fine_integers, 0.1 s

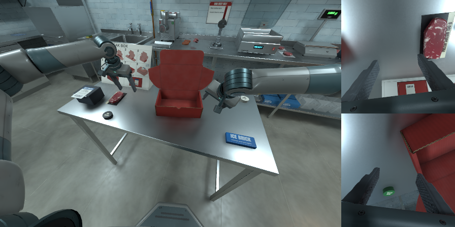R 625 -176 98, 60 0 -80, 45 83 34, 80. L 723 318 98, 29 -1 -96, 11 99 3, 84. Base. Head 4 45. Camera 137 7 486, 71 5 -71, 8 -100 0
62501,-17602,9800,7419,24020,2489,7951,72280,31835,9753,1636,28450,153,8373,0,0,0,753,7807

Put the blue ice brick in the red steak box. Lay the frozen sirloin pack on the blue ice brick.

59580,-19700,9588,10125,24358,2761,7951,73511,38668,8770,2284,30271,100,8373,-5,1,2,747,7806
